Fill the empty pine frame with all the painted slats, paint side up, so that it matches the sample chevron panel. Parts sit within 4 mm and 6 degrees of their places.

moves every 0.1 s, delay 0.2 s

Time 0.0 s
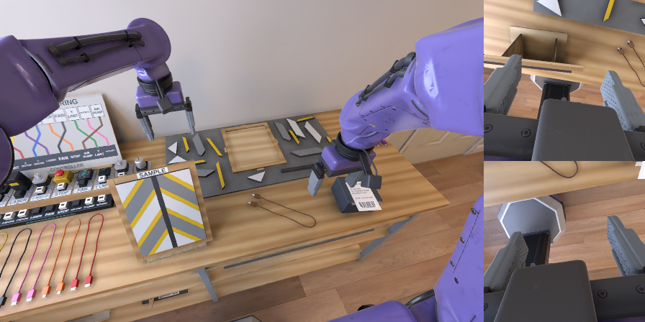C548 R555616329500600500597500524094e536509266 L454598360500600500597500524094e437532279 E486548

hold
B500500498
B500500492
B500500482
B500500472
R502500500 L502500500 B500500464
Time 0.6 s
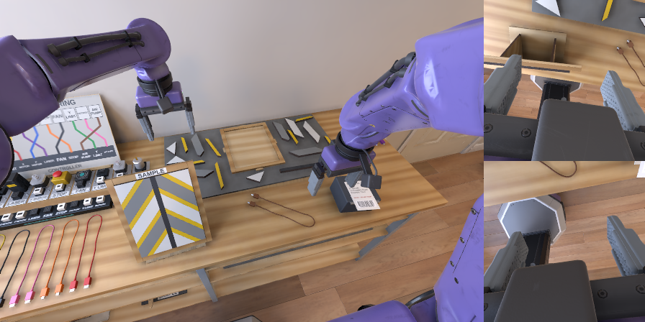C548 R556616329500600500597500524094e536509266 L454598360500600500597500524094e437532278 E486548

B500500456
R501500499 L502500500 B500500448
B500500441
R501500499 B500500435
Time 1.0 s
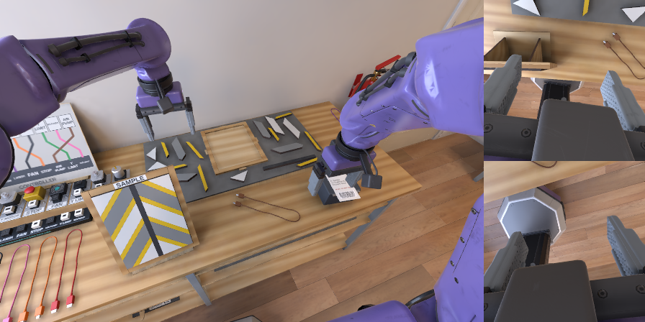C548 R556616329500600500597500524094e536509267 L454598360500600500597500524094e436532277 E486548

L501499500 B500500429
B500500424
B500500420
L501500500 B500500417
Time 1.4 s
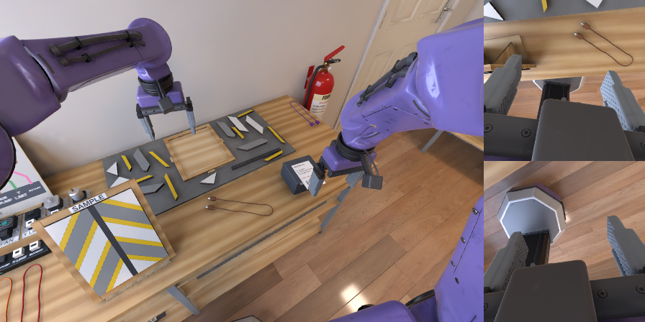C548 R556616329500600500597500524094e535509267 L455598360500600500597500524094e436532277 E486548

B500500415
B500500414
B500500414
B500500415
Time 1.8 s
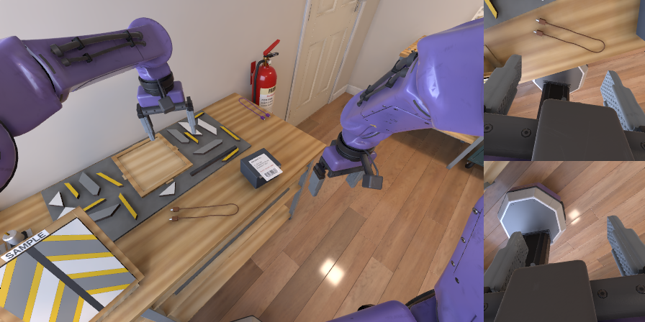C548 R556616329500600500597500524094e535509267 L455598360500600500597500524094e436532277 E486548

B500500416
B500500419
B500500423
B500500428
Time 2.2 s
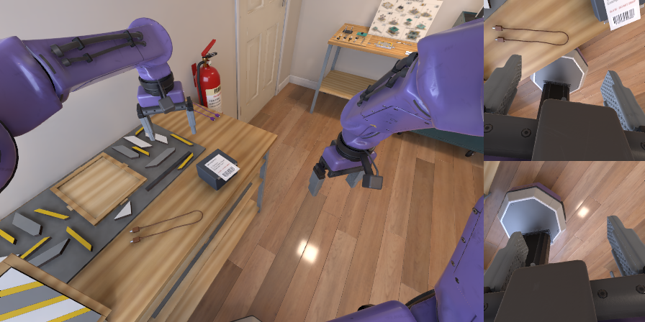C548 R556616329500600500597500524094e535509267 L455598360500600500597500524094e436532277 E486548

B500500433
L499500499 B500500439
B500500446
B500500454
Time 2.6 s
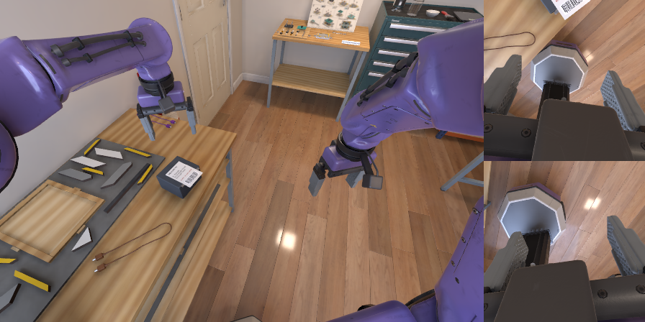C548 R556616329500600500597500524094e535509267 L455598360500600500597500524094e436532277 E486548

B500500462
R499500500 L498500500 B500500470
B500500479
B500500489
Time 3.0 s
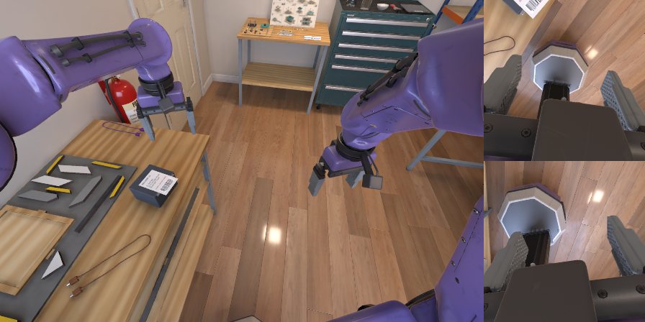C548 R556616329500600500597500524094e536509266 L455598360500600500597500524094e437532278 E486548

R498500500 L498500499
hold
hold
L500499500
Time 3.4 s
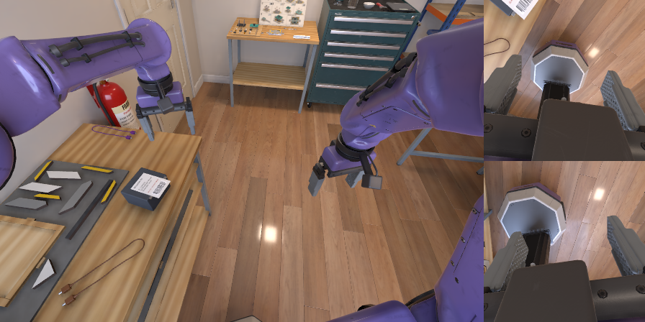C548 R556616329500600500597500524094e536509266 L454598360500600500597500524094e437532279 E486548

hold
hold
hold
R500499500
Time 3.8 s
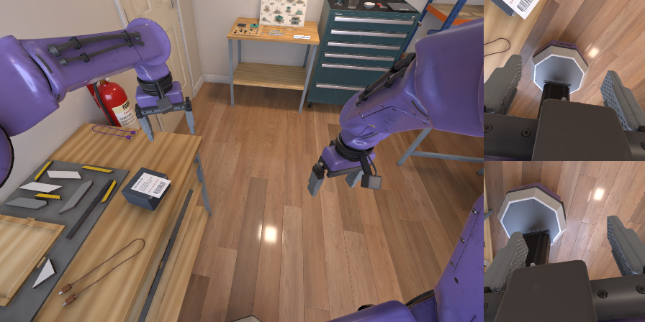C548 R555616329500600500597500524094e536509266 L454598360500600500597500524094e437532279 E486548

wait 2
R500500500
hold
B502500499
B509500494
B519500487
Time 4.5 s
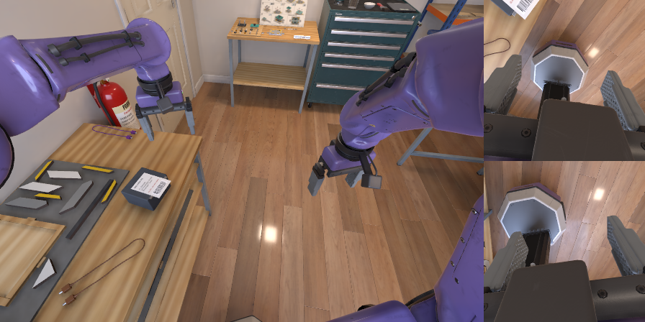C548 R555616329500600500597500524094e536509266 L454598360500600500597500524094e437532279 E486548

B530499479
R501502504 B540499473
L501502504 B549499467
B556498463
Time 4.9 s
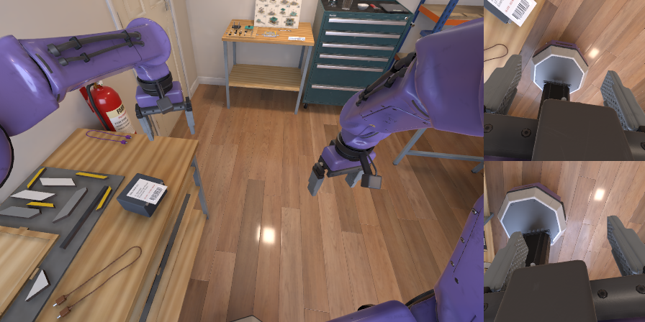C548 R555616330500600500597500524094e536509267 L454598360500600501597500524094e437532280 E486548

B562497457
B567497455
B570497454
L501501502 B571497453
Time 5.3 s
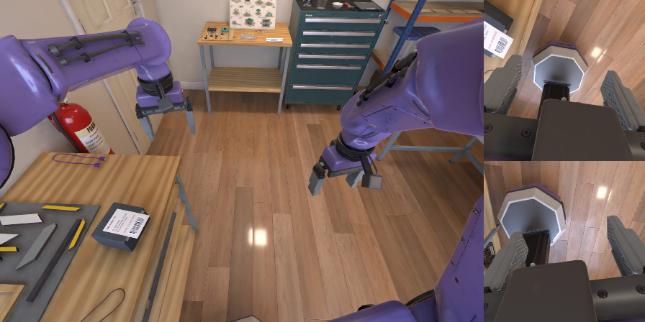C548 R556616329500600500597500524094e537509267 L455598360500600500597500524094e438532279 E486548

R500500500 B570497453
B567497455
B563497458
B557498463
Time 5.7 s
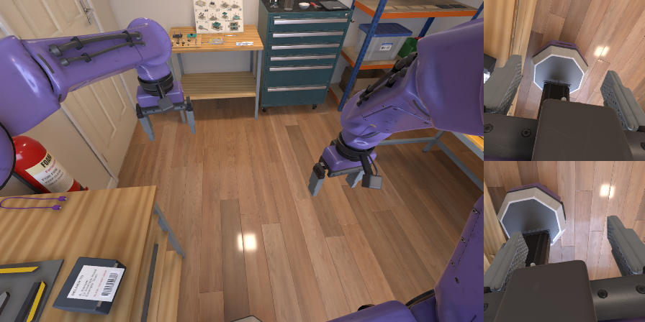C548 R556616329500600500597500524094e537509266 L455598360500600500597500524094e438532278 E486548

L500499498 B549498468
B540499473
R500499498 B530499480
B520499488
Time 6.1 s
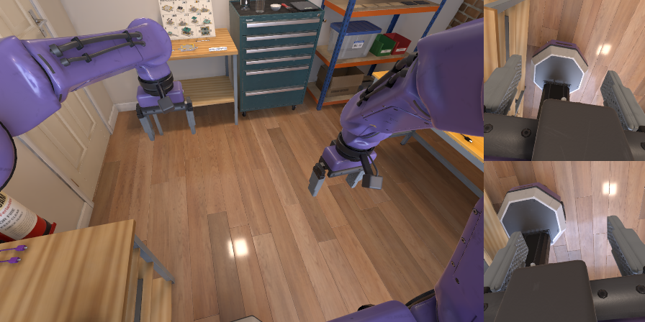C548 R556616329500600500597500524094e537509265 L455599360500600500597500524094e437532278 E486548

L499498497
L499498497
hold
hold
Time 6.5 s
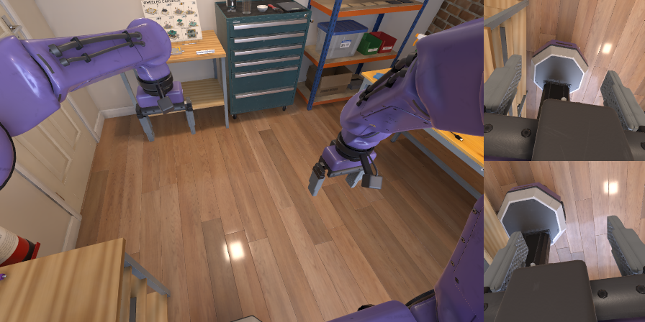C548 R556616329500600500597500524094e536509265 L454599360500600500597500524094e437532278 E486548

hold
R500501502
hold
hold
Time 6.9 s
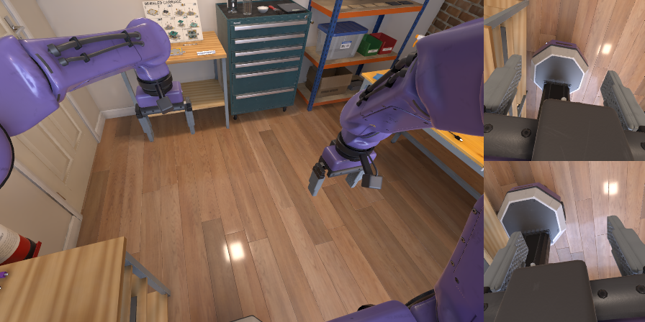C548 R556616329500600500597500524094e537509266 L454598360500600500597500524094e437532279 E486548

hold
R500501499 L500501499 B500500500
R500506500e500506500 L500506500e500506500
R500514500e500514500 L500514501e500514500
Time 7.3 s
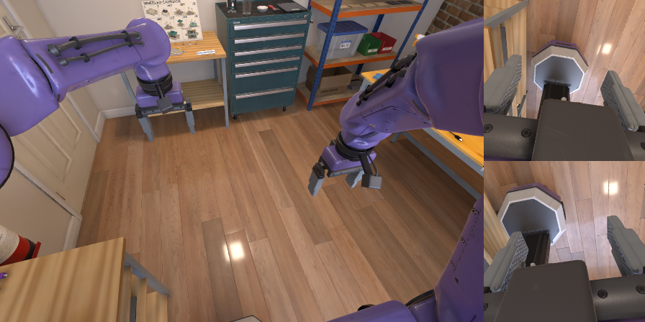C548 R556616329500600500597500524094e537509266 L454598360500600500597500524094e437532279 E486548

R500523500e500522501 L500522500e500522500
R500529500e501526503 L500529500e500526501
R500530500e501527503 L500531500e500527500
R500529500e500527502 L500530500e500527501
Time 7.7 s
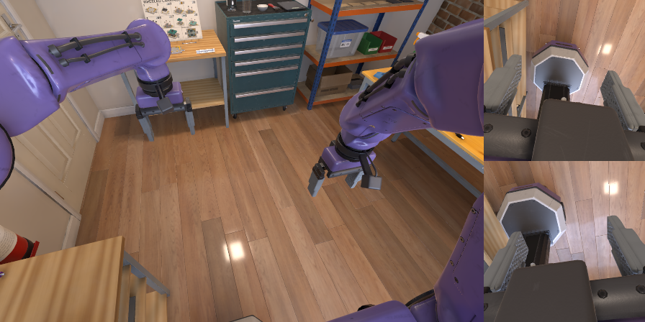C548 R556616329500600500597500524094e536509266 L454599360500600500597500524094e437532279 E486548

R500527500e500526501 L500527500e500526500
R500525500e500526500 L500525499e500525500
R500525500e500526500 L500525500e500526500
R500525500e500526500 L500525500e500526500
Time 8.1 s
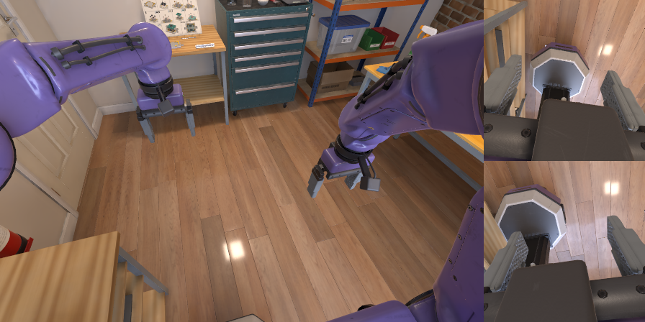C548 R556618329500600500597500524094e537509267 L454600360500600500597500524094e437532279 E486548

R500526500e500526500 L500526500e500526500
R500525500e500526500 L500526500e500526500
R500522500e500525498 L500523500e500525499
R500516500e499522495 L500516500e500522499
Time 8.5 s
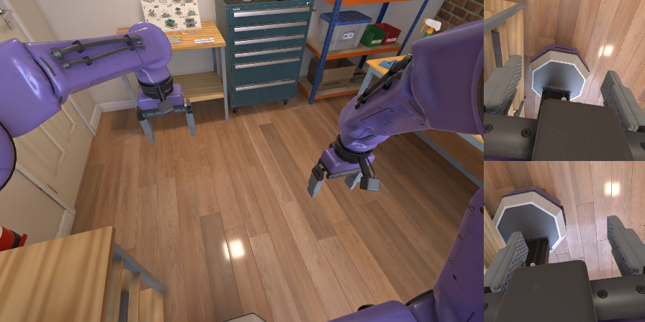C548 R556618329500600500597500524094e537509267 L454600360500600500597500524094e437532279 E486548

hold
hold
hold
hold
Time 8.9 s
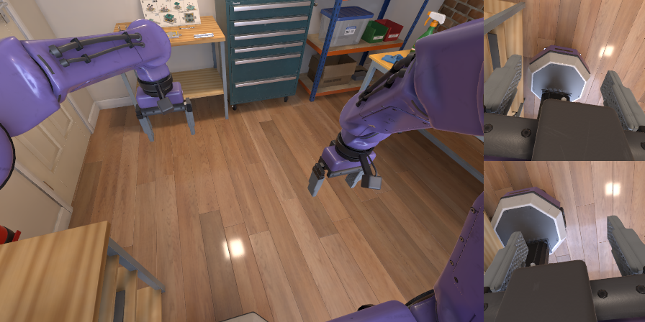C548 R556616329500600500597500524094e536509266 L454598360500600500597500524094e437532279 E486548

hold
E503500
E517499
E540499
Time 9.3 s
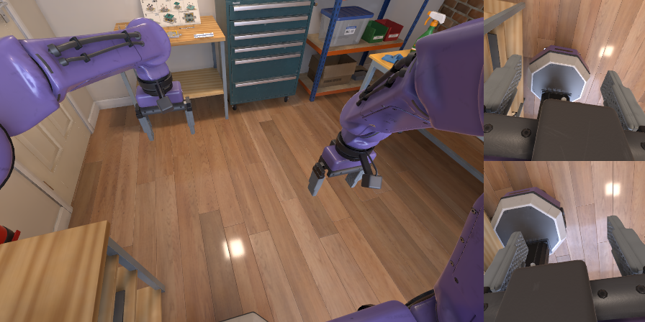C548 R556616329500600500597500524094e536509266 L454598360500600500597500524094e437532279 E486548

E571498
E601497
E628495
E650495
